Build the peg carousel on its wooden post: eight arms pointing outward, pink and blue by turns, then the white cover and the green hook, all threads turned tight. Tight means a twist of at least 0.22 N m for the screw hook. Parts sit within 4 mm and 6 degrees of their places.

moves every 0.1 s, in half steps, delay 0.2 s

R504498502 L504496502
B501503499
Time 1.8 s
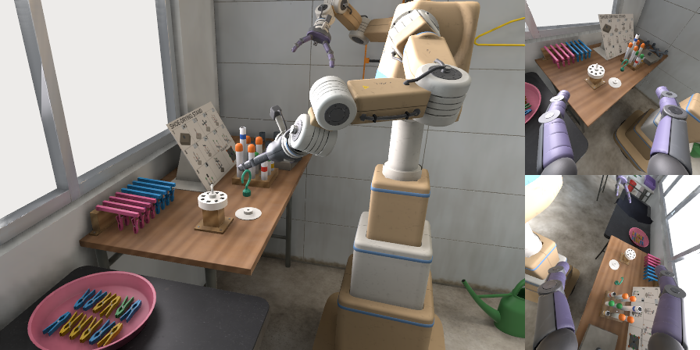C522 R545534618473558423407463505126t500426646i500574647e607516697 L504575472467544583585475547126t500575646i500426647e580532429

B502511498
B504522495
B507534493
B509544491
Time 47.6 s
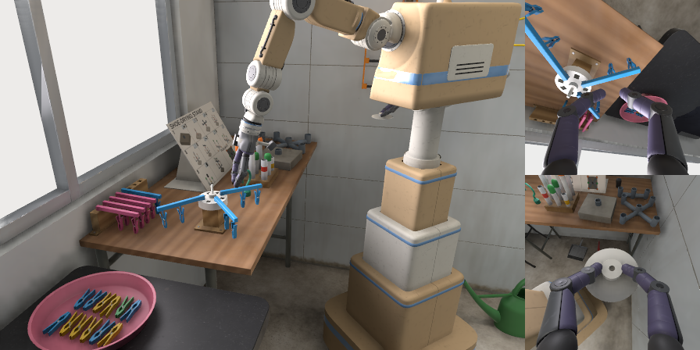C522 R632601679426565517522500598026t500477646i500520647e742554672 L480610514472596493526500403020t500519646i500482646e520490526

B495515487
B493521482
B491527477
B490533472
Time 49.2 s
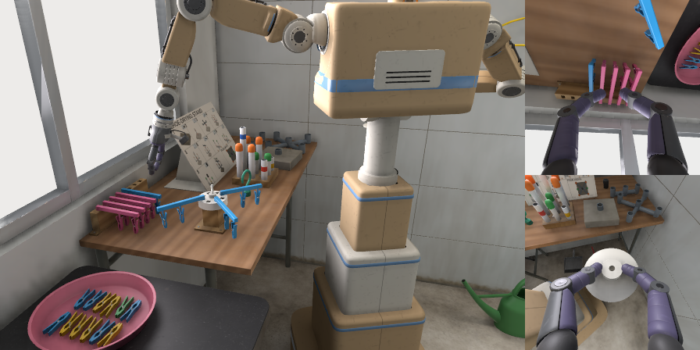C522 R613601639437565543556500583026t500477646i500520647e715554597 L412610541472596503489500401020t500519646i500482646e456490538

B488541465
B489535470
B490530473
B492524479
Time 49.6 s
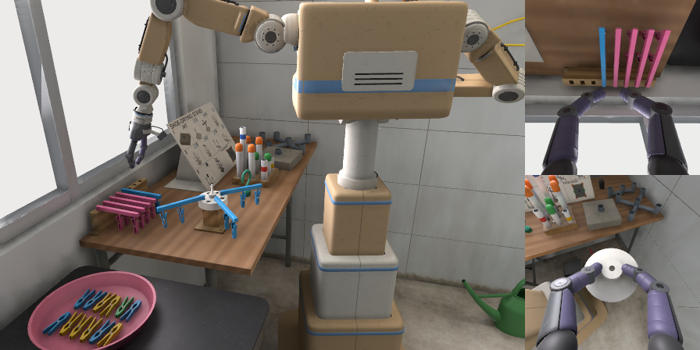C522 R605601629442565550565500576026t500477646i500520647e701554575 L394610554472596507478500402020t500519646i500482646e437490546

B494519484
B496513489
hold
hold
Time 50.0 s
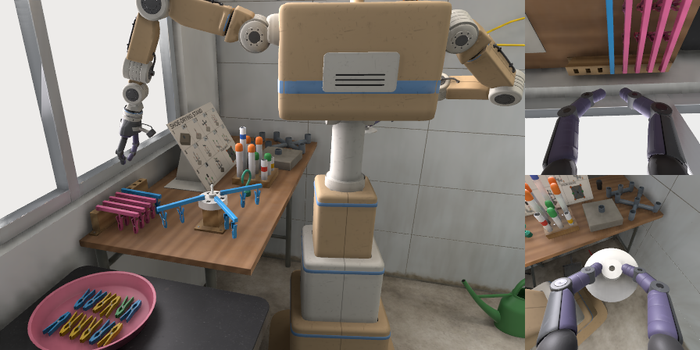C522 R600601624445565553569500572026t500477646i500520647e692554563 L385610562473596508472500404020t500519646i500482646e426490552

hold
hold
Rt500505499i500489496
hold
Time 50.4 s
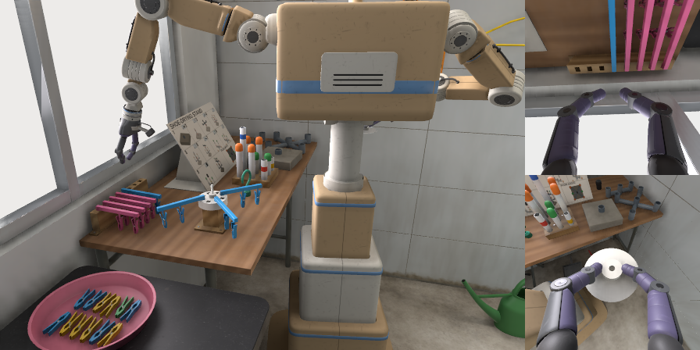C522 R600601624445565553570500572026t500477646i500520647e691554561 L385610563472596508472500404020t500519646i500482646e425490553

hold
hold
hold
L502514496
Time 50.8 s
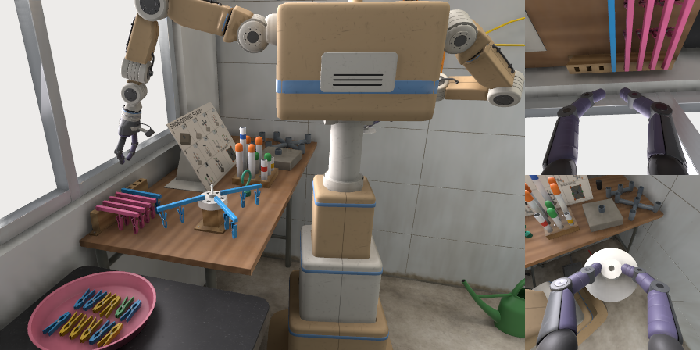C522 R600601624445565553570500572027t500477646i500520646e690554562 L384610563473596508472500404020t500519646i500482646e425490553

L500534496
L499560497500498500500
L499578497502498501500
L499580497
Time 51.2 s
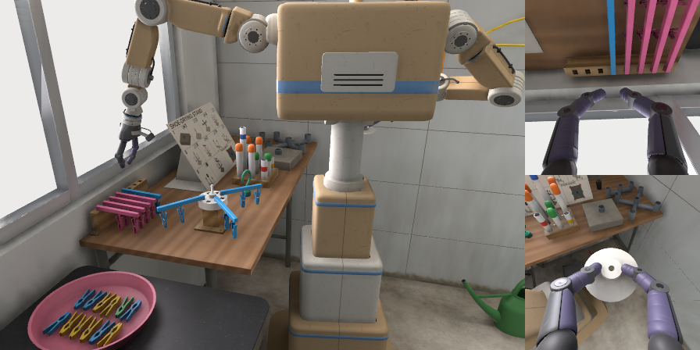C522 R600601624445565553570500572027t500477646i500520646e690554562 L384615562473596508472500404020t500519646i500482646e424493553

L500570496
L502556496
L503540497
L503528499
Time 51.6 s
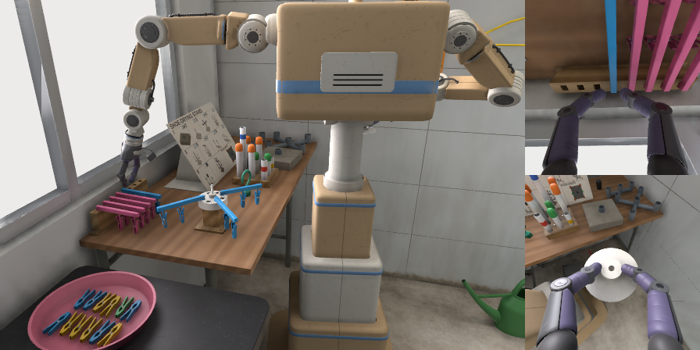C522 R600601624445565553570500572027t500477646i500520646e690554562 L384632562473596509473501404020t500519646i500482646e422509555

L503520499t500496500i500505500
L501510498
Lt500496500
Lt500496500i500505500
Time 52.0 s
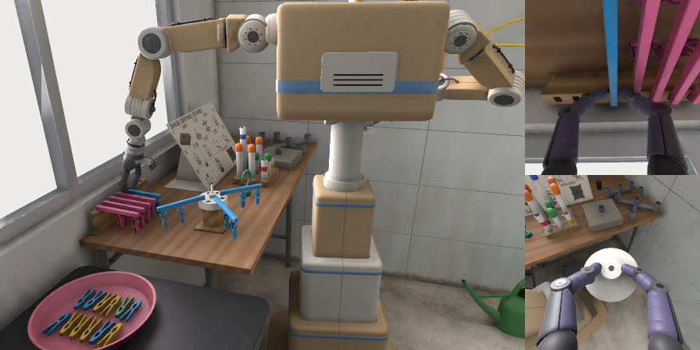C522 R600601624445565553570500572027t500477646i500520646e690554562 L384638562473596509472501404016t500517646i500484647e422517556

Rt500507498 Lt500496500i500505500
Lt500501500i500505500
Lt500488495i500518492
Lt500475487i500534478
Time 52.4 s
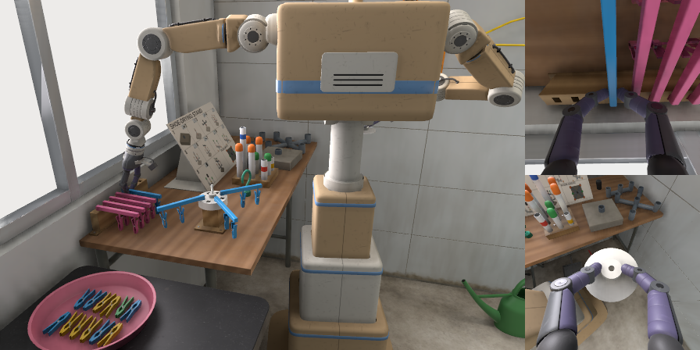C522 R600601624445565553570500572027t500477646i500520646e690554562 L384638562472596509473501404009t500514646i500488647e422518556

L503494497t500466478i500544464
L503478497i500543465
L503456497t500467479i500544465
L503426497
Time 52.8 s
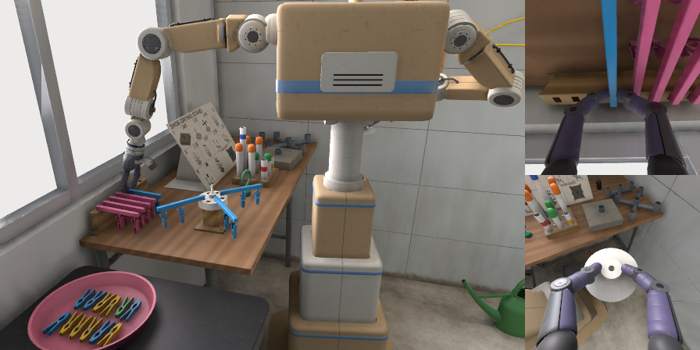C522 R600601624445565553570500572027t500477646i500520646e690554562 L384638562472596509473501404005t500512645i500490646e422517556

L503402497
L506384496498508499500
L511380496498518499500
L523396492498538499500
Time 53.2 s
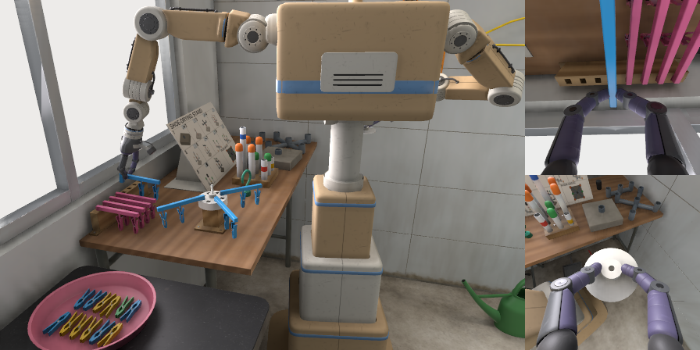C522 R600601624445565553570500572027t500477646i500520646e691554562 L384622562472596509472500404004t500511645i500490646e422504554

L535426489499558497500
L547458487497574497500
L552480485497586497500
L555494484499590497500
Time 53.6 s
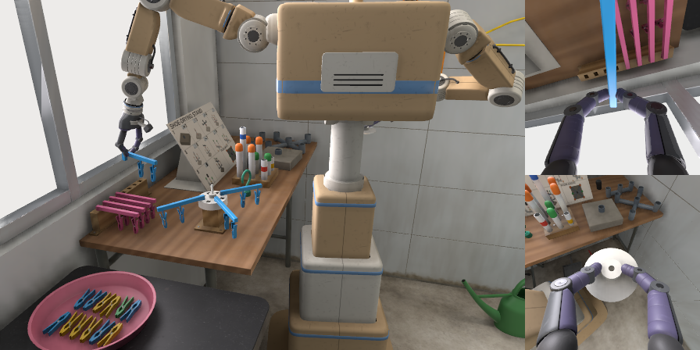C522 R600601624445565553570500572027t500477646i500520646e690554562 L390603561476596515443499418004t500511645i500490646e427484552

L557498483499592497500
L559498484496594498500
L558496486496592498500
L558496486497594501500
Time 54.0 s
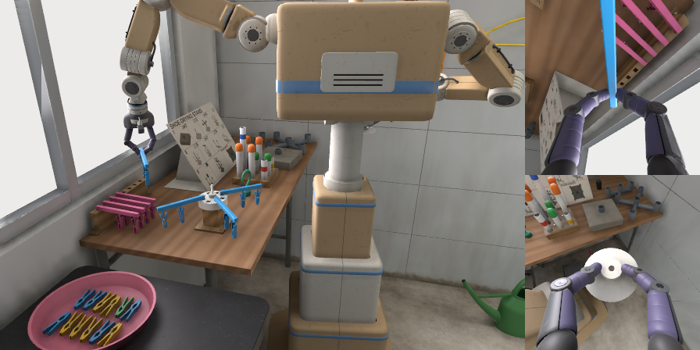C522 R600601624445565553570500572027t500477646i500520646e690554562 L402602558492597524405499470004t500511645i500490646e428483552

L558498486497594501500
L558498486497594501500
L560498487497594501500
L558496488497592503500
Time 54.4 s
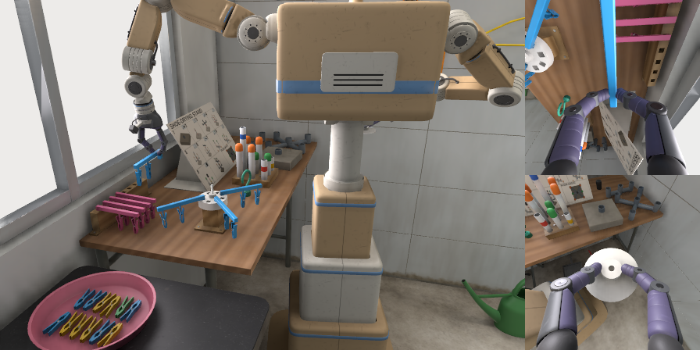C522 R600601624445565553570500572027t500477646i500520646e690554562 L414602556508597522407499537004t500511645i500490646e427483556

L559496488497592503500
L559498488497592501500
L559498488497592501500
L560498487499592502500
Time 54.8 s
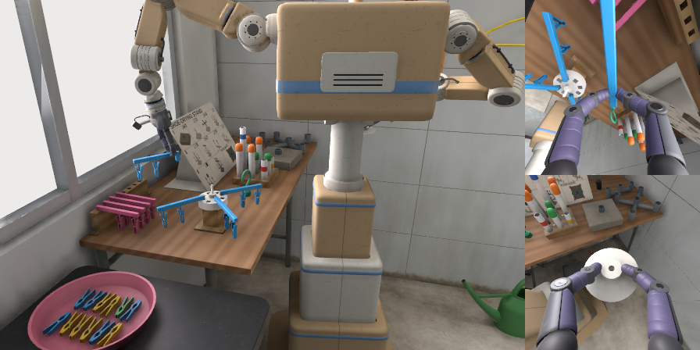C522 R600601624445565553570500572027t500477646i500520646e690554562 L427602553518598511450499587004t500511645i500490646e429482562

L560496487499592502500
L560496487500592504500
Ri500491497 L559500488501592503500
L555514489501590503500
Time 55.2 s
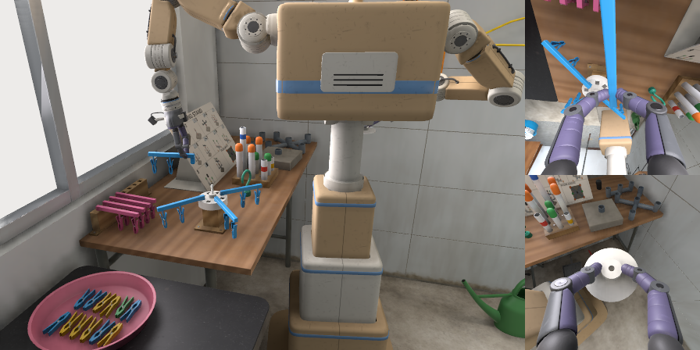C522 R600601624445565553570500572027t500477646i500520646e690554562 L439602551519598497516499599004t500511645i500490646e431480569

L551532487502588501500
L540560489503576499500
L524578491503560499500
L511570494503538499500t500468480i500545464
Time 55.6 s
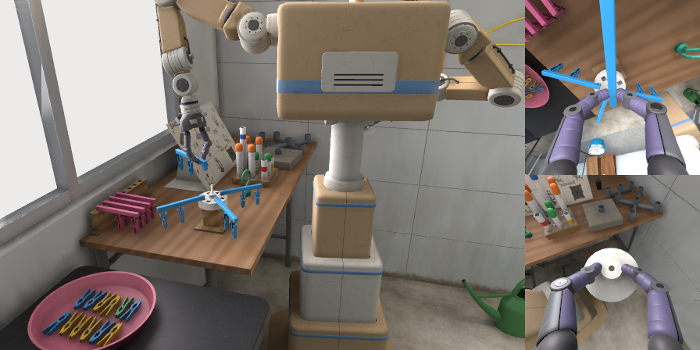C522 R600601624445565553570500572027t500477646i500520646e690554562 L450607548512599488572499569004t500511645i500490646e430483572

L504550495503520499500
L501524498501508498500
L503508499
hold
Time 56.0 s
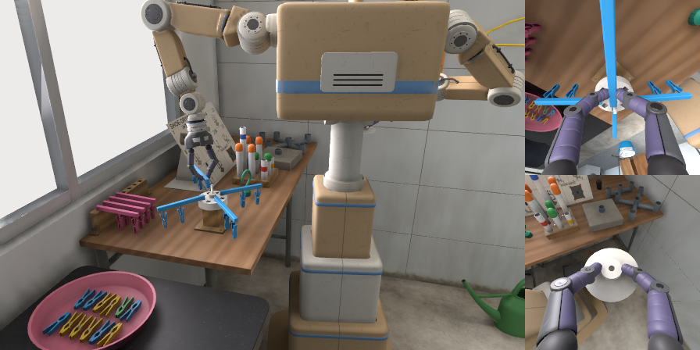C522 R600601624445565553570500572027t500477646i500520646e690554562 L452621547511599487587497549004t500511645i500490646e424499567

L503498499501500503500
hold
hold
hold
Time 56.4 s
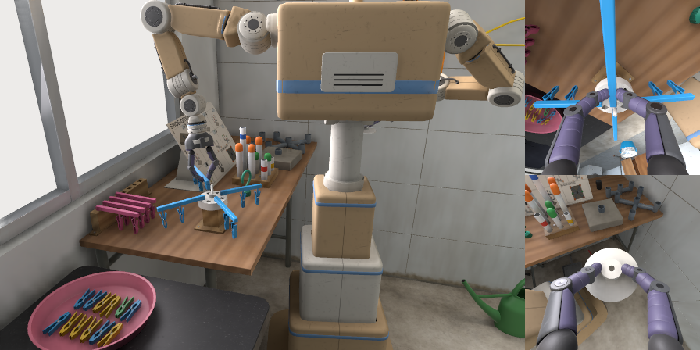C522 R600601624445565553570500572027t500477646i500520646e690554562 L452622548510599487588497548004t500511645i500490646e424500566

L503500499497500501500
L504502500495500502500
L504502502492500503500
L502504501491500505500
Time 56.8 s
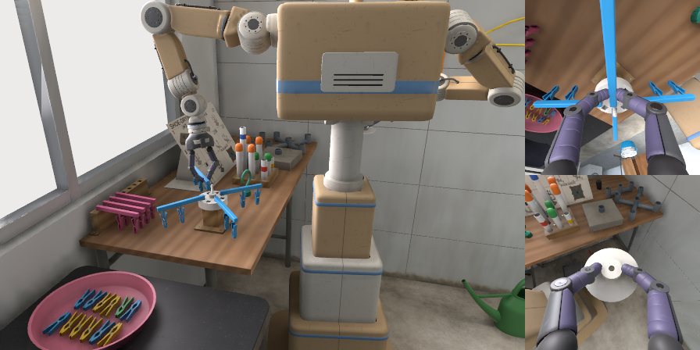C522 R600601624445565553570500572027t500477646i500520646e690554562 L452622548510599486588498548004t500511645i500490646e424501566

L502506501
L503506499
L502506496
L502508496
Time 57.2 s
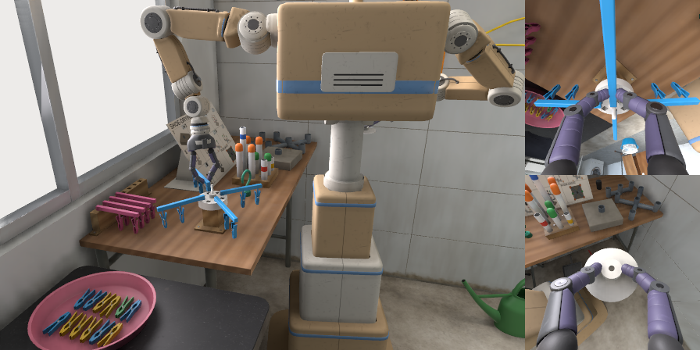C522 R600601624445565553570500572027t500477646i500520646e690554562 L453623548507598481588503548004t500511645i500490646e424503566

L501508498
L501508498
L501508498
L503508499
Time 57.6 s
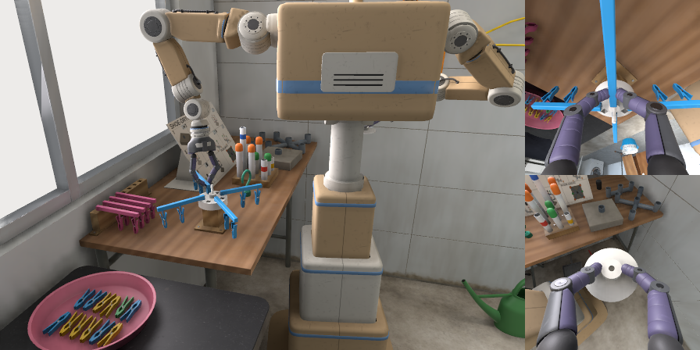C522 R600601624445565553570500572027t500477646i500520646e690554562 L452626548507598481588503548004t500511645i500490646e423505564

hold
hold
L501498498
hold
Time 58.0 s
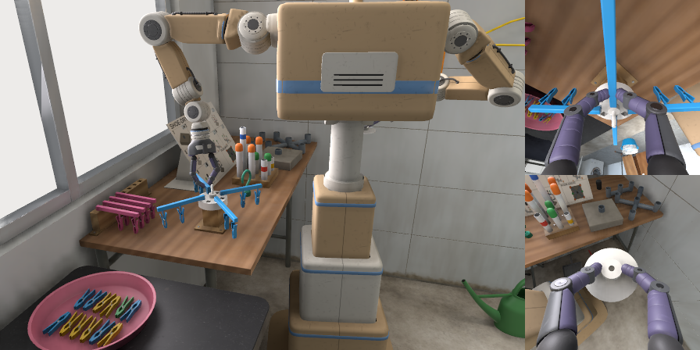C522 R600601624445565553570500572027t500477646i500520646e690554562 L453627548508598481588502548004t500511645i500490646e423507563

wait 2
L501502498
L501508498t500475487i500537475
L501512498t500491497i500514494
L501510498t500501500i500499500
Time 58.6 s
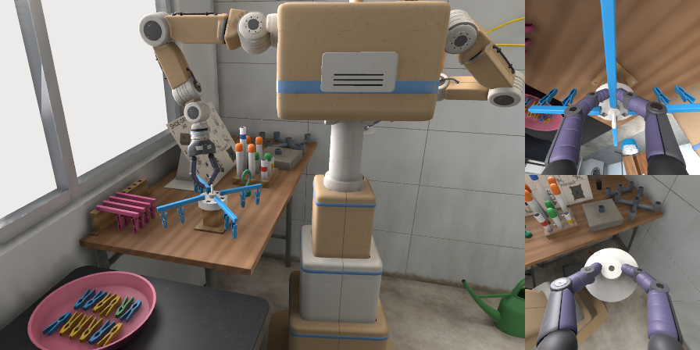C522 R600601624445565553570500572027t500477646i500520646e690554562 L452628548507598481588503548004t500511645i500490646e423508563

L501504498t500503499i500497500
Lt500504499i500496499
Lt500506500i500493500
L503494497500502500500i500494500
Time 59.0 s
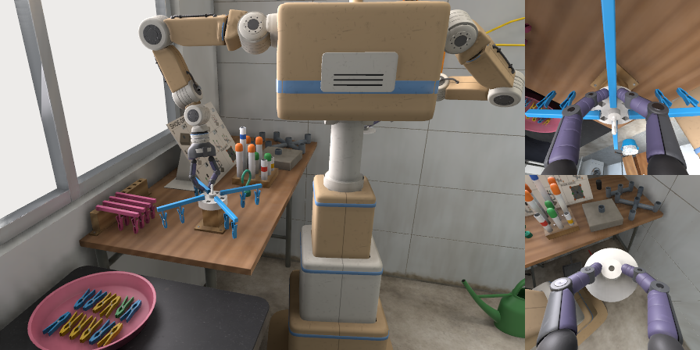C522 R600601624445565553570500572027t500477646i500520646e690554562 L452630548507598481588502548011t500515645i500487647e422510562

L502474496500504500500t500501501i500496500
L499448497501506498500i500499500
L489422500502496496500
L480410500502482496500
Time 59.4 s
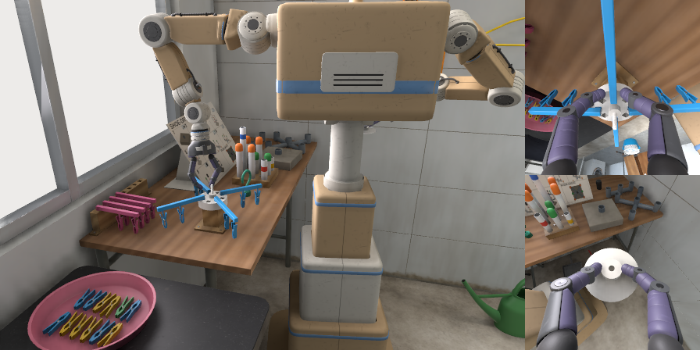C522 R600601624445565553570500572027t500477646i500520646e690554562 L452627548507598481589502546021t500519646i500482646e423508563

L467426501502456496500
L454454500500430496500
L441480501500410496500
L436494501499402497500
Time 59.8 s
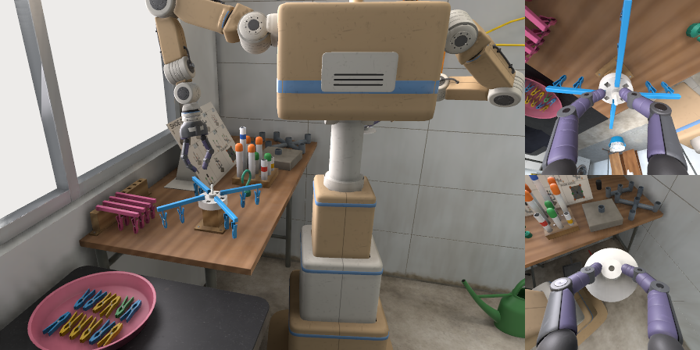C522 R600601624445565553570500572027t500477646i500520646e690554562 L447611549513598484576500565020t500518646i500482646e428490571

L435498500499396497500
L436498501501396498500
L439496500501398498500
L439496500503394499500
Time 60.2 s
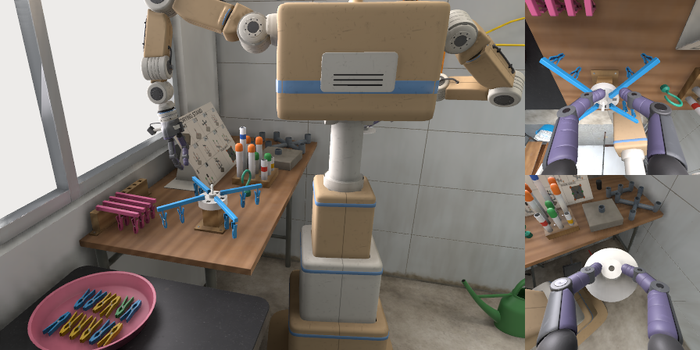C522 R600601624445565553570500572027t500477646i500520646e690554562 L434610550523597497515500599020t500518646i500482646e427487566

L441498501503394499500
L441498501503394499500
L441498501503396499500
L441498501503396499500
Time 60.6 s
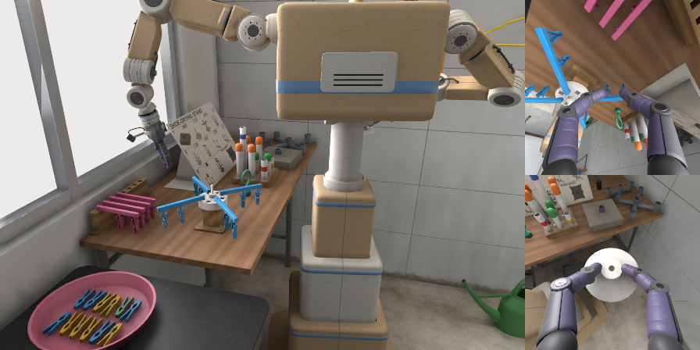C522 R600601624445565553570500572027t500477646i500520646e690554562 L420610551520597515442499581020t500518646i500482646e425491559

L443498502504396500500
L440496503504394500500e498506488
Rt500508498i500492498 L442496503504394500500
L442496503502394501500
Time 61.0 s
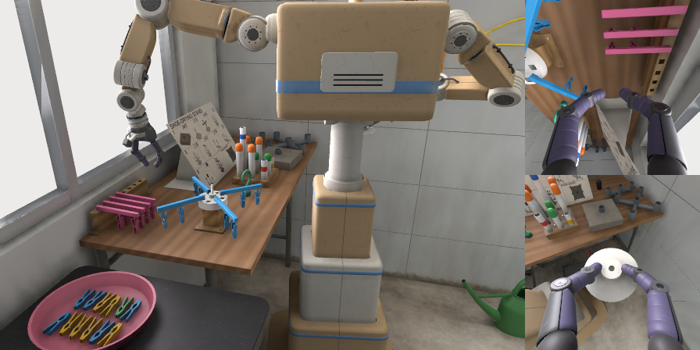C522 R600601624445565553570500572027t500477646i500520646e690554562 L407610552504596527402499519020t500518646i500482646e424494553

L442496503502396501500
L441498505503394503500
Ri500490497 L443508506503400503500
L447520506503406503500
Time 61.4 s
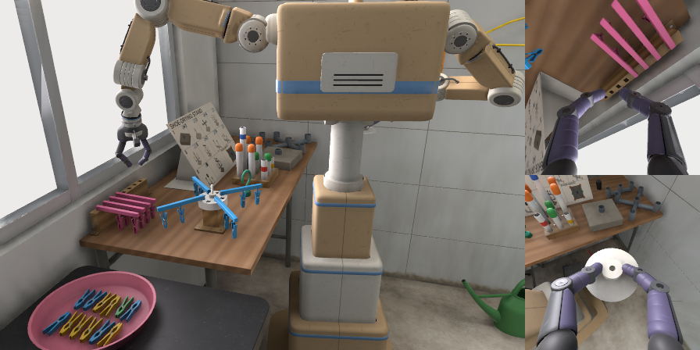C522 R600601624445565553570500572026t500478646i500521647e690554562 L393610553484596524416500445020t500518646i500482646e424493551

L459548504502426501500
L471572501502446501500
L487568499502468501500
L497550497
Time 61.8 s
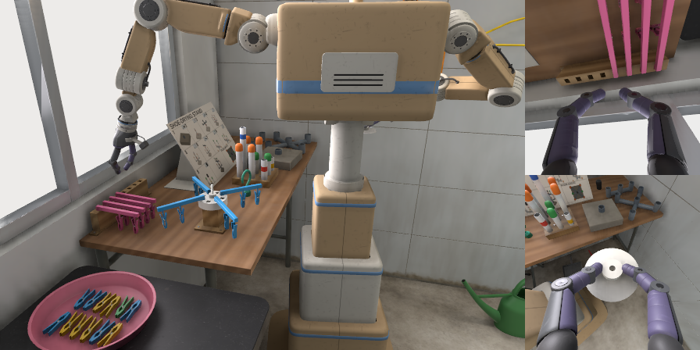C522 R600601624445565553570500572026t500478646i500521647e690554562 L383618554472595512463501407020t500518646i500482646e423497551

L503526497499496502500
L503510497
hold
hold
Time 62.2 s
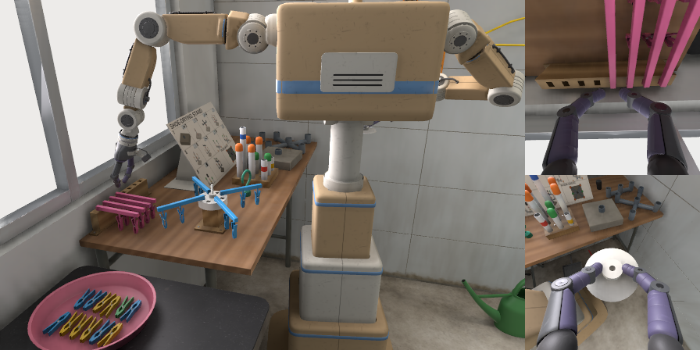C522 R600601624445565553570500572026t500478646i500521647e691554562 L381628554471595509473501404020t500518646i500482646e422508553

hold
L503514499
L503530499
L503538499
L503536499
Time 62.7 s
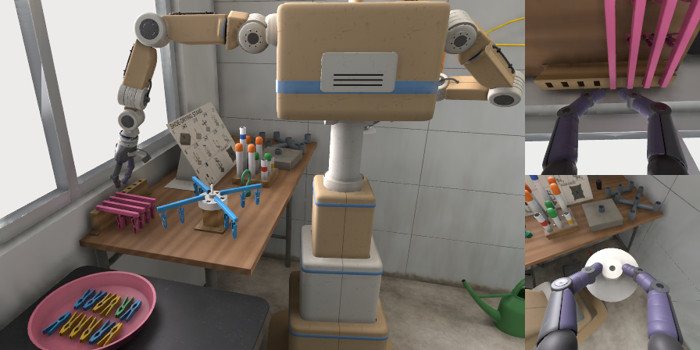C522 R600601624445565553570500572026t500478646i500521647e690554562 L381629554470595509473500404020t500518646i500482646e422510553

L503528497
L503520497t500495500i500504500
L503508499
Lt500495500i500505500
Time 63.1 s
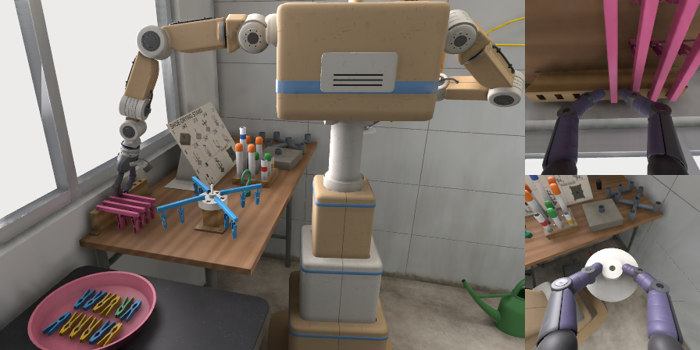C522 R600601624445565553570500572026t500478646i500521647e690554562 L381637554471595509473500404020t500518646i500482646e422518555

Lt500501500i500505500
Lt500501500i500505500
Li500505500
L501498498i500505500
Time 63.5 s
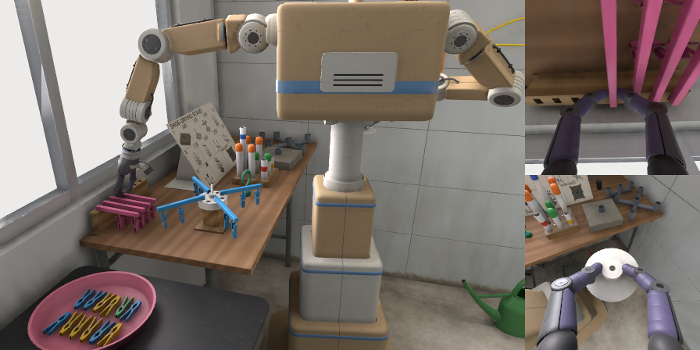C522 R600601624445565553570500572026t500478646i500521647e690554562 L382639554470595509473500404011t500514646i500487646e422519555

Lt500492497i500509496
Lt500479490i500527484
Lt500468481i500540469
L502494496t500467479i500543465
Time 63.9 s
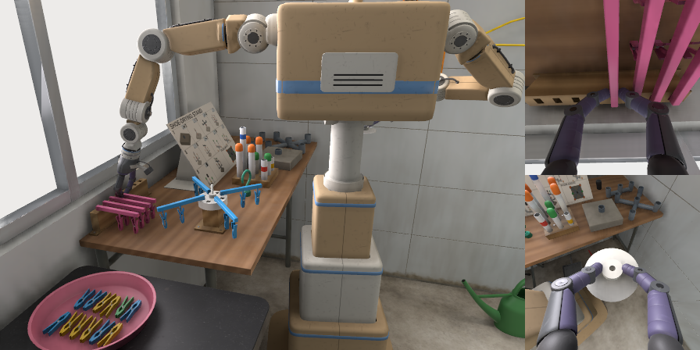C522 R600601624445565553570500572026t500478646i500521647e690554562 L382639554470595509473500404007t500515646i500491646e422520555

L503478497t500467479i500543465
L503456497t500468480
L503430497
L503408497
